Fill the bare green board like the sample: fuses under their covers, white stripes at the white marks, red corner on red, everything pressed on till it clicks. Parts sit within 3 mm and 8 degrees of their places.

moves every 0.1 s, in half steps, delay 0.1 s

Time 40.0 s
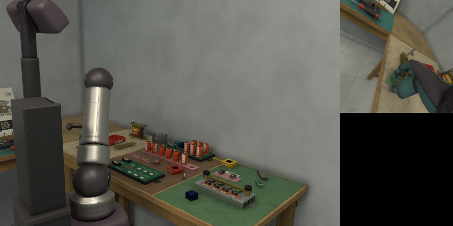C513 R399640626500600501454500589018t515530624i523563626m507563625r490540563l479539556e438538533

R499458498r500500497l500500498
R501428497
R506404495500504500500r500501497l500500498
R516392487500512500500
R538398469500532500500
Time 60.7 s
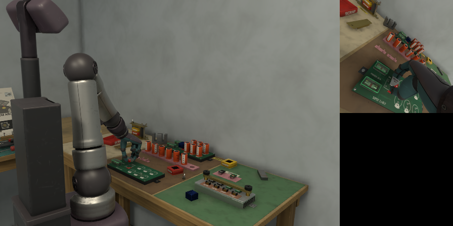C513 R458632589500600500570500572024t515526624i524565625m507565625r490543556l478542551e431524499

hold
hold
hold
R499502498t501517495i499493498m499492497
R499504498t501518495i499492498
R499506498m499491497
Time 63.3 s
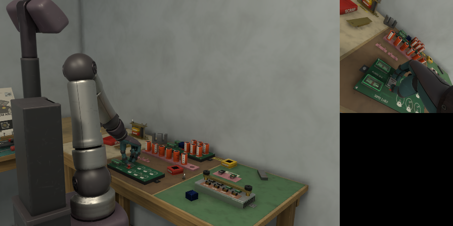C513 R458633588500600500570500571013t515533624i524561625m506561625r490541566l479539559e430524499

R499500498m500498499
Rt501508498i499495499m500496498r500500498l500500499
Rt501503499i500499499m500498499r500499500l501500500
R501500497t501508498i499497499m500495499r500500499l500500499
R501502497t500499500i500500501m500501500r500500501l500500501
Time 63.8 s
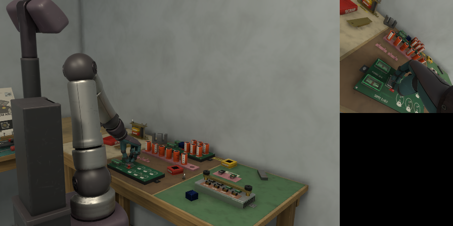C513 R458633589500600500570500571003t515539623i523556625m506557624r490541565l478539559e430524499

Rt500506498i500497499m500498499r500500499l500501499
R501504497t499495502i501502501m500503502r500500501l501500501
R501508497
R501512497m500502501l500500501
R500514500
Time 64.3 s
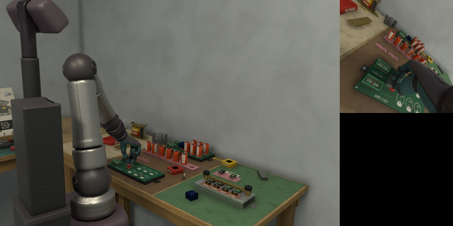C513 R458633588500600500570500571003t515539624i524556625m506557625r490540566l479539559e430524500

R499516498t500498500
R499522498
R501524497i500502500
R501526497t501498501m501501501
Ri501503501
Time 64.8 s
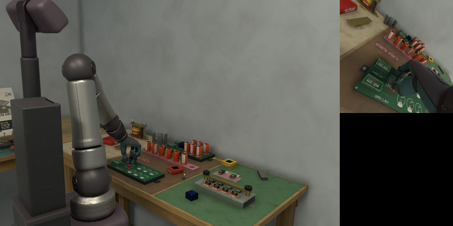C513 R458634589500600501570500571004t514537624i523556625m506557625r490540566l478539560e429524501

R501526497
Rt502497501m500502501
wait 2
R499514498i501504501
R501500497
R510470493499506498500t502496502m500503502
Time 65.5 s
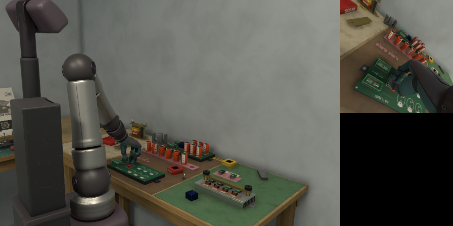C513 R458634589499600501570500571004t514537624i524556625m506557625r490540566l478539560e430524501

R525438487500514500500t502489502i500511501m500510501
R555412476502532499500t501480500i500520500m500520500
R586408461500550500500t499483499
R617432443500570500500
R634458425500584500500i500503500
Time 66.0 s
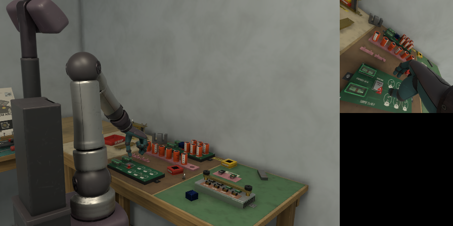C513 R465623586500600501580500560041t516519625i524575626m507575626r490540566l478539560e435523493

R645482406500594500500
R645494392500600500500
R639498377498602501500
R633500365498602501500
R624500351498602501500e494504532
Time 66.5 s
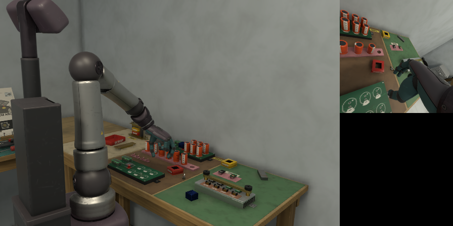C513 R497617564499600501600501492048t515516624i524578626m506578626r490540566l478539560e437522492

R614502341499600498500
R598502340499594498500
R582506348499586498500
R561520374498568501500
R542538407498550501500
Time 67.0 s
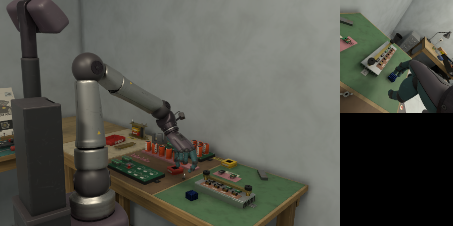C513 R518618533500600501573501431048t515516624i524578626m506578626r490540566l478539560e437523498

R525554443498530501500
R511562469
R504556487
R502544495
hold
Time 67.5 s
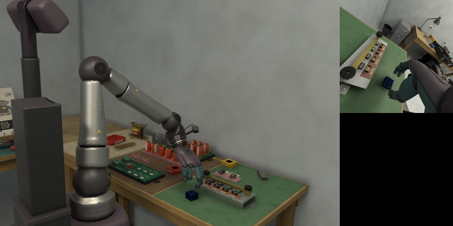C513 R522629524499600500559501420048t515516624i524578626m506578626r490540566l478539560e438527511

R499510498
R499502498
hold
hold
R503508496501500497500
R506518495
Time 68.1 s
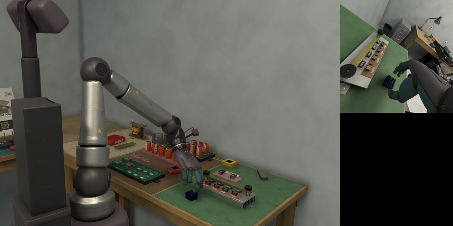C513 R522631524499600500559501420048t515516624i524578626m506578626r490540566l478539560e439527514

R508530494
R506538495t500506500i500494500m500494500
R503536496
R501526497t500505500i500494500m500494500
Rt500504500i500494500m500494500
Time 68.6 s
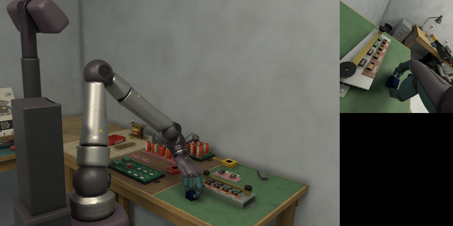C513 R524638523500600500559500420037t515521624i524573626m506573626r490540566l478539560e440530519

R499504498t500504500i500494500m500494500
Rt500504500i500493500m500494500
Rt500502499i499498499m500498499
Rt500510498i499496499m500496498r500500498l501500498
Rt501517496i499494498m499494497r500500497
R501500497t501519496i499492498m499492497l501500497
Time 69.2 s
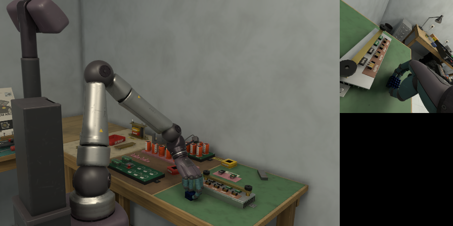C513 R524639523500600500559500420031t515522624i524568626m507568626r490540566l479539559e440530521

Ri499491498m500491497r500500497
R501494497m500491497r500500497l501500497
R499484498
R499460498r500500497l500500498
R499432498l500500498
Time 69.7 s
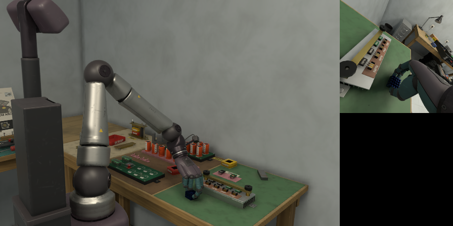C513 R524637523500600500559500420029t515523624i524567626m506567625r490540561l479539555e440530520

R496408506500496500500
R489396519500490500500r500501498l500501498
R479402547500476500500
R463420577500458500500
R446446611500440500500r500501498l500501499
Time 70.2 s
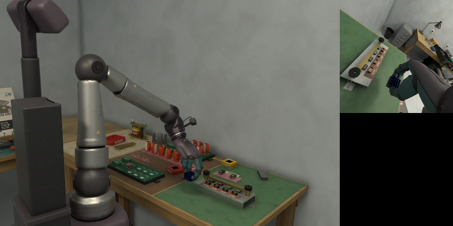C513 R522619528501600501566500425029t515523624i524567626m506567625r490541558l478540552e437525505

R426472637500424500500
R410488649500412500500
R395498650500406500500r500502499
R384500642500402500500
R375500634500402500500
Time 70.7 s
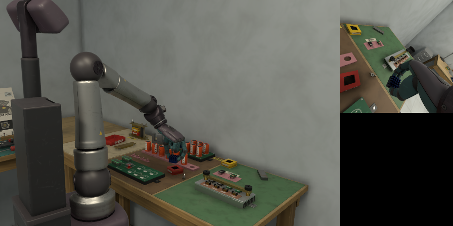C513 R505614556500600500596500472029t515523624i524567626m506567625r490543556l478541551e437523494

R367502622500402500500
R360510612501402502500
R356524596501404502500
R358546582501410502500
R371562564501422502500e475504526
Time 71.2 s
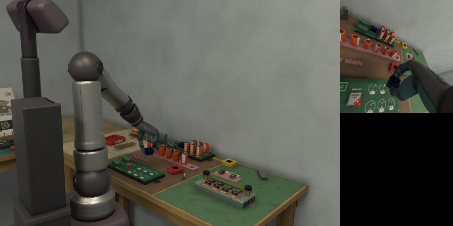C513 R477616581500600499592500540029t515523624i524567626m506567625r490543556l478541551e437522491

R393572546501436502500
R424566528501454502500
R454550512503472501500
R478532505
hold
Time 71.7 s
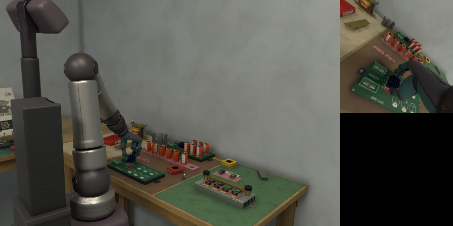C513 R459629589500600500570500571029t515523624i524567626m506567625r490543556l478541551e432523497

hold
R501500497500500500500
hold
Rt502518495l500501500
Rt503519495i499490497
R502502499t503520495
R502504499i498489497m499490497
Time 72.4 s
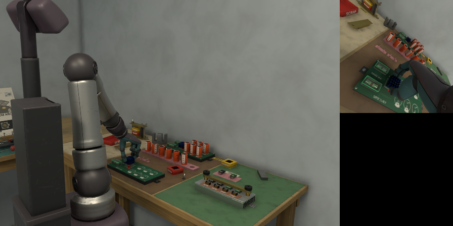C513 R458630589500600500569500572029t515524624i524567626m506567625r490543556l478542551e431524498

R502504499499502503500
hold
R499502498
R499506498500500500500t501521494i499489497m500491497
R499508498
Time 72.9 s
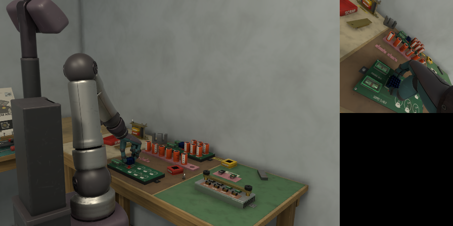C513 R458631589499600500570501572029t516523624i523567626m506567626r490543556l478542551e431524499

R501508497t501516496i499492498m500493498
Rt500505499i500497499m500497499
R501502497t500499500i500501500m500501500
Rt500497500i500503500m500503500
Rt501495500i499505500m500505500
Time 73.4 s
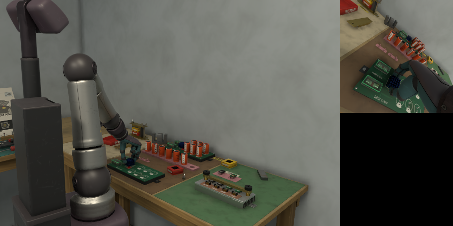C513 R458633589499600500570501572030t516523624i524568625m506568626r490543556l478542551e430524500

Rt500494500i500508500m500508500r500498504l501498503
Rt500497500i500505500l500499503
Rt499500500m500503499r500498507l500499504
R499496498r500499504
R499486498r500500504l501498504
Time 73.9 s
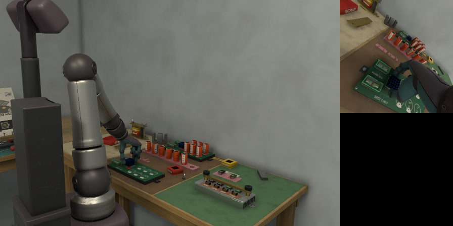C513 R458633589499600499570501572044t516517624i523576626m506576626r490541560l478541554e430524500

R499474498t500507500i500494500m500494500r500499504l501498504
R500468496t500512500i500488500m500489500
R499470494t500512500i500487500m500489500
Rt500511500m500489500
Rt500503500i500494500m500495500
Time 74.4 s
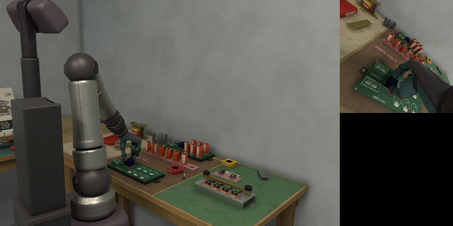C513 R458629589500600500570501572023t515528624i523565626m506566625r490540566l479539559e432523497

Rt500503500m500495500
R501500497t500503499i500497499m500499499
Rt501510497i499495498m500496498r500501498l500501499
Rt500503499i500498499m500499499r500501500l500501500
R501500497t500507498i500496499m500496499r500501498l500501499
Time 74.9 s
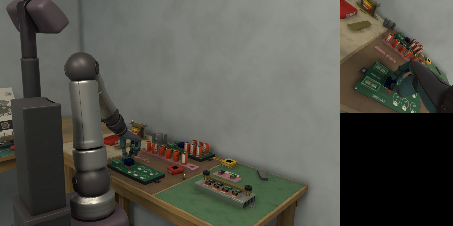C513 R458628589499600500570501572007t516536623i523558625m506559624r490540566l479539559e433523496

R501502497t501512496i499494498m500494498r500500497l501500497
Rt501514495i499493498m500493498l501500497
R501504497t499492503i501505502m500504502r500500502l500500502
R499508498r500500502l500500502
R499512498
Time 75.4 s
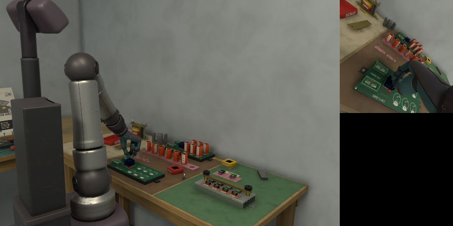C513 R458628588499600500570501572000t516544621i523554624m506554623r491540563l479539557e433523496

R499514498r500500501l500500501
R501516497
R501520497t500498500
R501524497i500502500
R500526496i500503501
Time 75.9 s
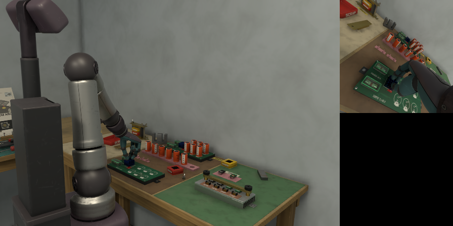C513 R458629589499600500570500572007t515536624i523557625m506558625r490541566l479539559e432523497

R500526496t501499501m501501502
Rt501503500i501500500m500499500
Rt502511497i500496499m500496498r500500497l500500498
Rt503517495i499493498m499493497
R501526497t502514495i499494498m500495498l501500497
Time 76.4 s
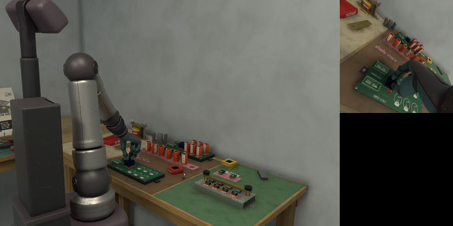C513 R458629589499600500570500572005t514536624i524557625m506556623r490541564l479539558e432524498

Rt502510497i499495499m500498500r499500497
Rt499490503i501506502m501506503r499500502l500500502
Ri501507503r500500502l500500502
R498516492t499490503i501508503r500501503
R499506494t499489503i501508503m500506502r500500502l500500501
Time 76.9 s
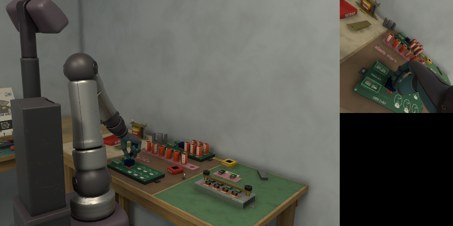C513 R458630589500600501570499572000t516544622i523554623m506554623r490540564l479539558e432524498

R500504496t499488503i502509503m500506502l500500501
Rt500487503i502509503m500506502
Rt500488503i502509503m500504502
Ri502509503
R502500499500500500500
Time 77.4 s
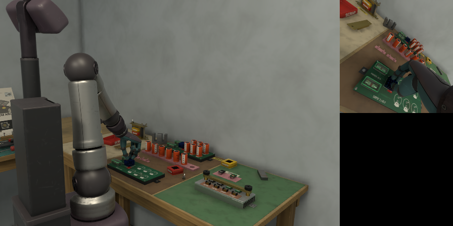C513 R458629589500600500570500572009t515535624i524558625m506560625r490540566l478539559e432524497

Rt499492502i502508502
hold
Rt500504499i501507501
Rt500507499m501500501
R501498502t500499498i500514500m501508500
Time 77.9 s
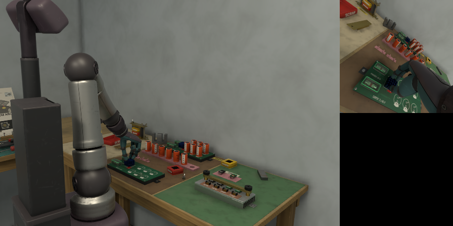C513 R458629589500600500570500572016t515530626i524561626m506561626r490540566l478539559e432524497

R503484510t500488499i501523499m501519500
R509466531t500487499i499512498m500521499
R522444570i499501499m499509499
R534436611t500497500i499495500m499499499
R542448645m500495500
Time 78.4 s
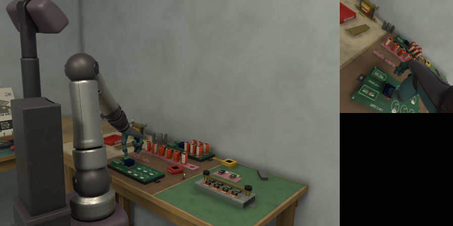C513 R460623596500600500570500571044t515519624i524577625m506579625r490540566l478539559e432524499

R548466664
R553484673
R552496671
R549510657
R541520632
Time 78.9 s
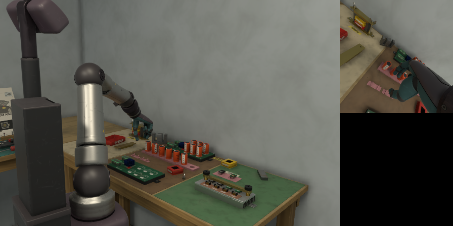C513 R470618630500600499570501572041t515519624i524575625m507575625r490540566l478539559e432533525

R529528591
R515526551
R506518520504500498500
hold
R500500500
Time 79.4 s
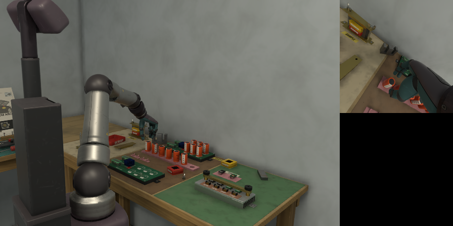C513 R475623645499600499570501572041t515519624i524575625m507575625r490540566l478539559e436544542

hold
hold
R503506501
R505516502
R507532501500502500500
R504540500t500504500i500495500m500495500
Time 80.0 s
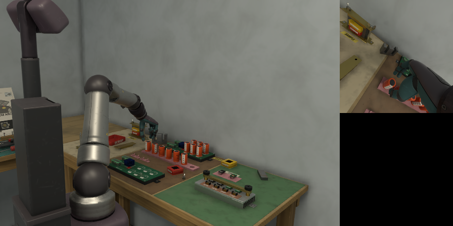C513 R475624646500600500570500572041t515519624i524575625m507575625r490540566l478539559e435545542

R504536498
R501526497500500500500t500504500i500495500m500495500
R501514497t500504500i500495500m500495500
Rt500504500i500495500m500495500
Rt500504500i500495500m500495500
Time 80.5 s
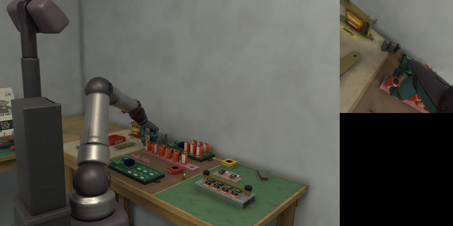C513 R476631646500600500570500571029t515524624i524568625m507567625r490540566l478539559e435547545

Rt500499500i500495500m500498500
Rt500502500i500499500
Rt501513497i499495498m499495498r500500499l501500499
Rt502524493i498491497m499491496r500500497l501500497
Rt503529489i498487495m499487494
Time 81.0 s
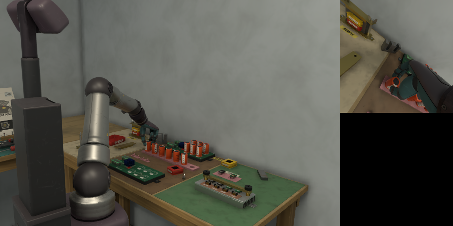C513 R476631646500600500570500571024t515526624i524565625m506565625r490540565l479539559e435547545

R499490498t503527490r500500497l501500497
R499476498i498485495m500486494r500500497
R499452498l500500498
R500428496r500500497l500500498
R501412488
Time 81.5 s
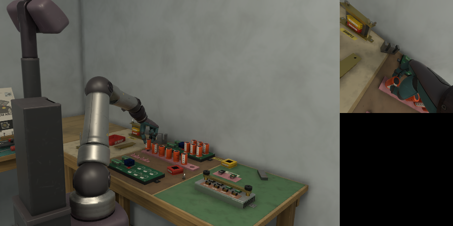C513 R476627647500600500570500571022t515528624i524565625m506565625r490540561l479539555e435547544

R503408476r500501497l500501498
R506424445
R513452406
R518476365500502500500r500501498l500501499
R523490333
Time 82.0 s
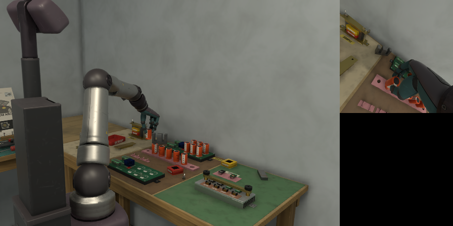C513 R477612640500600500570500571022t515528624i524565625m506565625r490541558l479540552e436539534

R527496315
R527500307r499502499l500501499
R526500305498502501500
R526502305
R524512319498502501500
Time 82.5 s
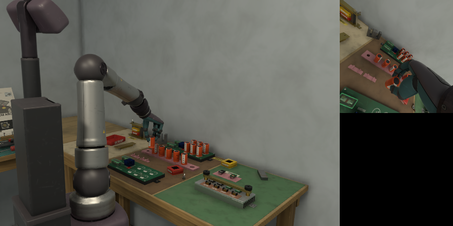C513 R483611599500600501571499570022t515528624i524565625m506565625r490543556l478542551e437525504

R521530339
R516550377
R510564419
R507564456
R503554480
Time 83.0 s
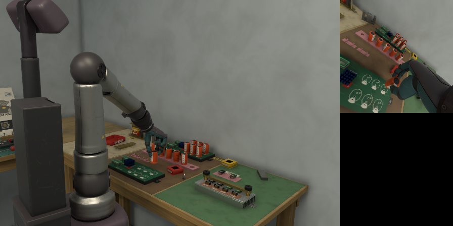C513 R486619572500600500572500570022t515528624i524565625m506565625r490543556l478542551e441522480

R501536493
R500518496
hold
hold
hold
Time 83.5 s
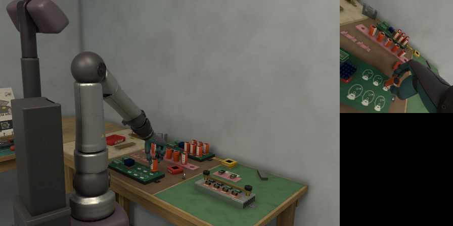C513 R486626570500600500572500570022t515528624i524565625m506565625r490543556l478542551e441522483

R499502498t502528490i498484495
R498504496
R498508496
R499508498
R499510498t503529489m499485494
R500510500
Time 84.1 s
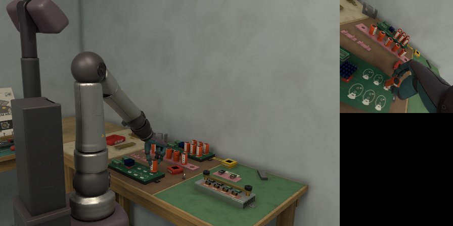C513 R486627570500600500572500570022t514528624i525564625m506565625r490543556l478542551e441522484

R501512497
R501514497
R501518497
R501522497
R501526497
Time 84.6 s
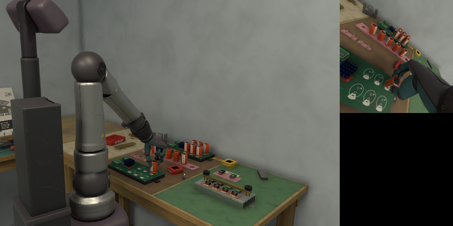C513 R486628571500600500572500570021t514528624i525564625m506565625r490543556l478542551e440522486

R500528496
hold
hold
hold
R501512497t503523493i498490497m500489497
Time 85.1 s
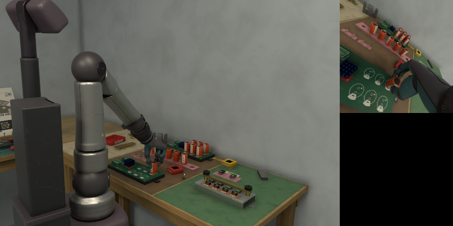C513 R486630571500600501572499570021t513527624i525563625m505564624r490543556l478542551e440522487

R501506497t501508498i499496499m500496499
R499500498t500499500i500501500m500501500
R499496498t500497500i500503500m500503500
R499482498t500496500i500505500m500505500
R503464501t501498500m500503500r500499502l500499501
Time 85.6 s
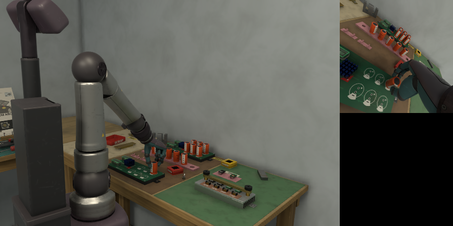C513 R486629571500600500572500570027t513525624i525566625m505567625r490543556l478542551e440522487

R516444514502502499500t501494500i500508500m500507500r500498504l501498503
R536432531502506499500i499506500r500499503l501498505
R566442558500514500500i499505500m501504500r500499506l500499503
R592460583500518500500r500499505l501498503
R611482603500522500500r500500503l501498503e498520649
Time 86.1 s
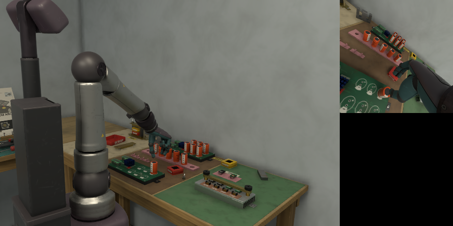C513 R493619577500600500575500566041t514519624i524574625m506574625r490541562l478540555e440522485

R619494610500524500500r500500502
R615506605500524500500r500500502
R604518593502522499500l500501501
R574526566
R547528539502510499500r500499501l500501501
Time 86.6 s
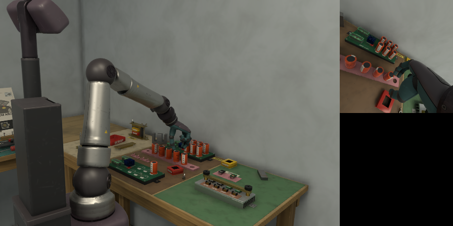C513 R515619598500600499584501554042t514518624i524575625m506574625r490541565l479538558e443528516

R519520515
hold
hold
hold
hold
R504508500500498500500
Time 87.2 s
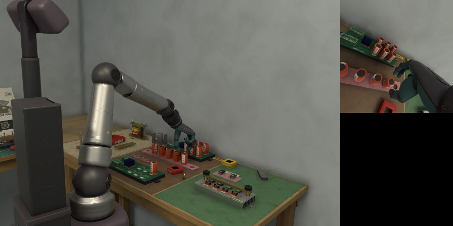C513 R519622602500600500586500551042t514518624i524575625m506574625r490540566l478539559e446532524

R507518501
R508534503501498497500
R505542502t501504500i500496500m500496500
R502538499
R501526497i500495500m500496500
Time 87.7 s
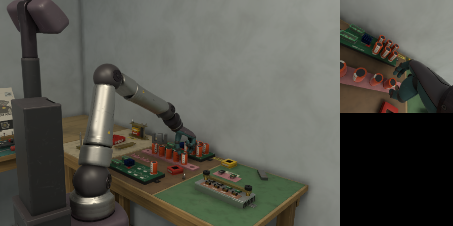C513 R521627603501600500585500552040t514519624i524574625m506573625r490540566l478539559e447534527

R501512497t500503500i500496500m500496500
Ri500496500m500496500
Rt500503500i500496500m500496500
Rt500503500i500496500m500496500
Ri500496500m500496500
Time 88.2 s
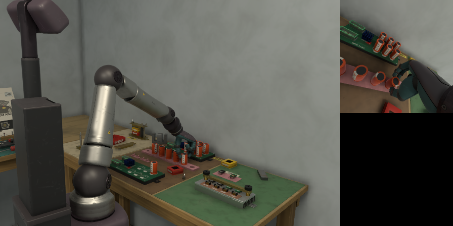C513 R521631603501600500585499552028t515524624i524567625m506567625r490540566l478539559e447535528

Rt500498500i500498500m500496500
Rt501509499i499496499m500497499r500500499
Rt502520495i499492497m500493497r500500497l501501498
R499492498t503529491i498488496m499490495
R499480498i498487496m499489495r500500497l501501497
